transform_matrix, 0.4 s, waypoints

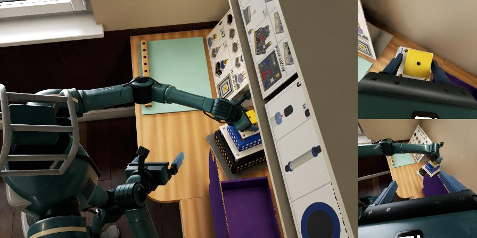R 364 -61 516, 46 69 -56, 89 -32 33, 110. L 721 149 253, 61 13 -78, 21 -98 0, 74. Base. Camera 329 -590 1623, 8 50 -86, 98 -19 -1
right matrix: -0.045 0.888 0.457 0.364 0.644 -0.324 0.693 -0.061 0.763 0.326 -0.558 0.516; gripper: 0.110
left matrix: 0.762 0.208 0.613 0.721 0.160 -0.978 0.133 0.149 0.628 -0.003 -0.779 0.253; gripper: 0.074
base: 0.000 0.000 0.000

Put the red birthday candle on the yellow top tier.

right matrix: -0.046 0.888 0.457 0.364 0.645 -0.324 0.693 -0.061 0.763 0.326 -0.558 0.516
left matrix: 0.762 0.203 0.615 0.697 0.157 -0.979 0.130 0.153 0.628 -0.003 -0.778 0.306
